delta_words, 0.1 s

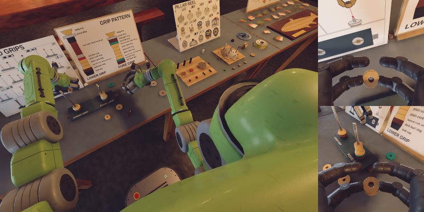R -182 540 479, -86 50 9, 11 0 99, 15, tips 18 -20 128, 18 11 127, -18 19 130, -18 -19 130. L -504 589 493, -9 93 36, 97 0 24, 14, tips 18 20 128, 18 -10 127, -18 -19 130, -18 19 130. Base. Camera 1454, 0 85 53, 100 0 0

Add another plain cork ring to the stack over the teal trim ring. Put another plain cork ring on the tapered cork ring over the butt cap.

R left 45 up 27 near 7 cw 1 close 1t500499500i500499499m500491496r500509496 L left 40 up 4 near 36 cw 11 close 1t500500500i500500500m500509496r500491496 B500500500
